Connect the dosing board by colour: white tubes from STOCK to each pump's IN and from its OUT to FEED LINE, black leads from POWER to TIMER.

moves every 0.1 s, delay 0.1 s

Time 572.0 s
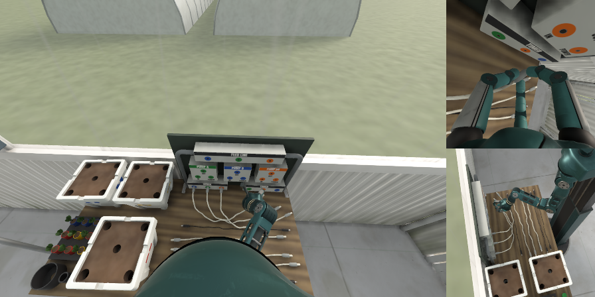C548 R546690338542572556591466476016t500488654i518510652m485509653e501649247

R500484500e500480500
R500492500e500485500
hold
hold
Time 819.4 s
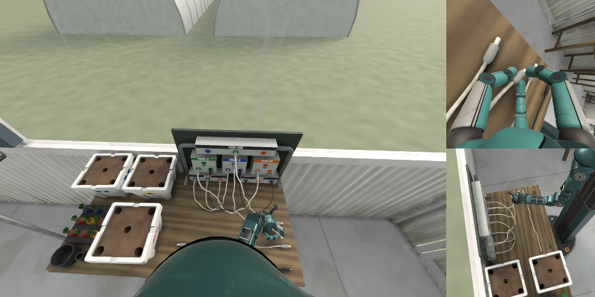C548 R571724304566570473500464407017t500484655i517510652m487508650e503649252

hold
hold
hold
R500503500
R500506500
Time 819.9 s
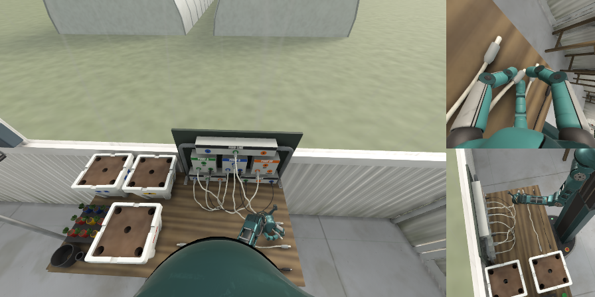C548 R571725304566570473500464407017t500484655i517510652m487508650e504649252

R500506500
R500506500
hold
hold
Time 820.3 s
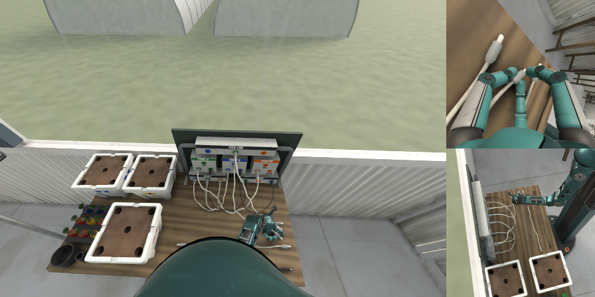C548 R571727305566570473500464407017t500484655i517510652m487508650e504649253

hold
Rt500504499m506497497
Rt500502499m502499499
Rt500499500m499500500
Ri501501500
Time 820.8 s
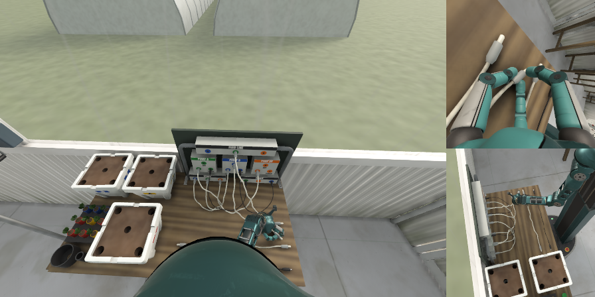C548 R571727305566570473500464407017t500484655i517510652m487508650e504649253

Rt500498500i502501500m499501500
Rt500497500i503502500m499501500
Rt500495500i504502500m497502500
Rt500494500i502501500
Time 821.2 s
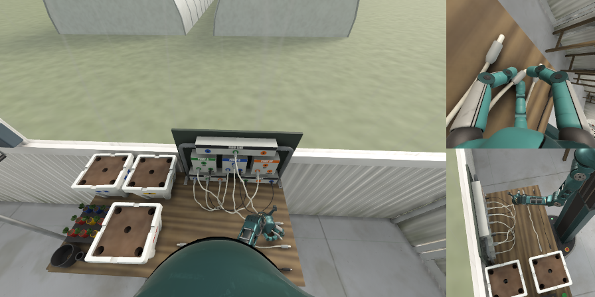C548 R571727305566570473500464407020t500484654i518511652m484509651e504649253

Rt500494501i499500500
Rt500494502i497498500m501499500
R499500500t500494502m503498500
R498495501t500494502m504498500
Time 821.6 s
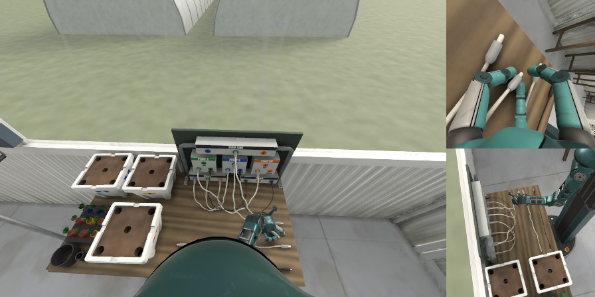C548 R571727305566570473500464407024t500482653i519511652m482510651e504649253

R495488503t500494502
R492489507500504500500t500498500m501500500
R488494510500509500500t500501498m499501501
R487496511500512500500t500503497m497501501
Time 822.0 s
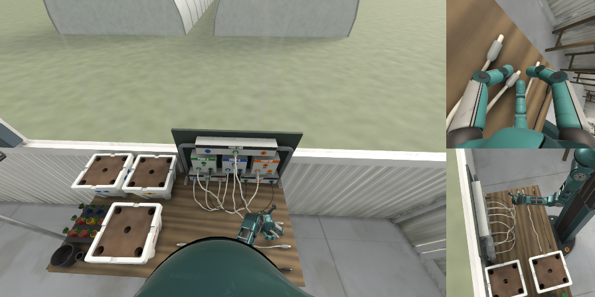C548 R568724306565570472498464407024t500475655i517510652m486508651e503649252

R487497510500512500500t500503498
R491499507500508500500m498501501
R496500503t500501500
R499500500
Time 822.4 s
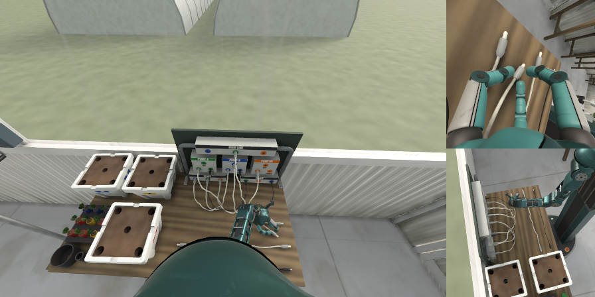C548 R563723309560570462483464408024t500479653i517510652m483510652e505648259

hold
hold
hold
R502503496500494501500t500501500
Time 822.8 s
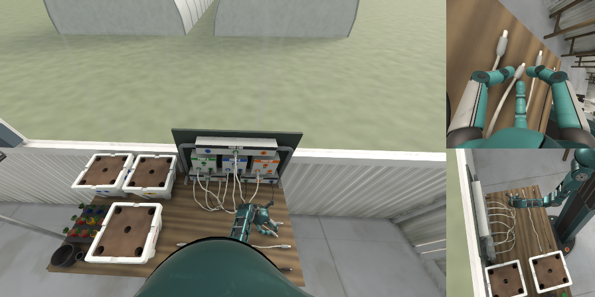C548 R563723310560570462483464408024t500479653i517510652m483510652e505648260

R504505491501489501500
R504509491501492500500
R503512496
R502511499500499500500
